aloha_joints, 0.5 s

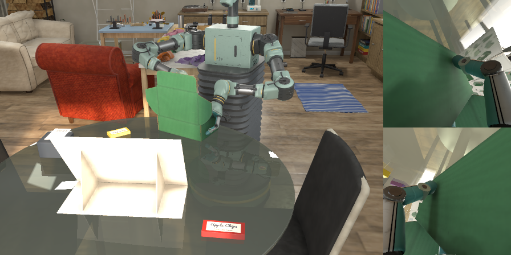R joints 88 33 -114 120 59 -89 40, 548 -140 34, 66 -1 -75, 2 100 1, 14, tips 0 -25 145, -2 7 143, -12 5 142. L joints 66 31 -85 111 52 -90 10, 582 76 31, 69 -14 -71, 20 98 0, 5, tips 0 17 146, 6 -4 146, -6 -3 146. Torso joints 266. Base. Camera 2006 713 762, -82 -40 -41, -44 90 -2
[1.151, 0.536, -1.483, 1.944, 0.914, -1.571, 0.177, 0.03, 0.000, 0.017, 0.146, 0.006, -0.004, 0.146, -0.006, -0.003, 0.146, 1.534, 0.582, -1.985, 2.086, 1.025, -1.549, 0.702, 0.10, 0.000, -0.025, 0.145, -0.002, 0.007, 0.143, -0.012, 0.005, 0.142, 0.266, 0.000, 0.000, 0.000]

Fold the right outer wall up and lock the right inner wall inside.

[1.091, 0.542, -1.497, 1.945, 0.771, -1.529, 0.202, 0.00, 0.000, 0.008, 0.142, -0.007, 0.004, 0.138, 0.007, 0.004, 0.137, 1.518, 0.572, -1.990, 2.080, 1.001, -1.578, 0.738, 0.10, 0.000, -0.001, 0.133, -0.026, -0.015, 0.118, 0.012, -0.007, 0.126, 0.265, 0.000, 0.000, 0.000]
